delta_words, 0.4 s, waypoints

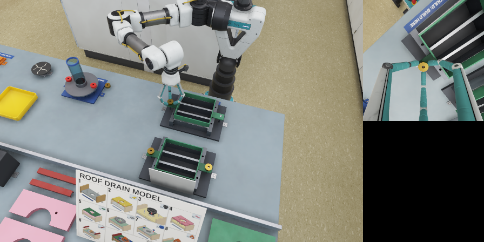R -9 934 749, 0 100 0, 14 0 -99, 29, tips 0 -21 199, 18 10 199, -19 11 199. Base. Camera 1861, 4 83 56, 100 -5 0

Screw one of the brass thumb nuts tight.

R down 1 cw 26 close 19t500511497i487493496m512493496 B500500500
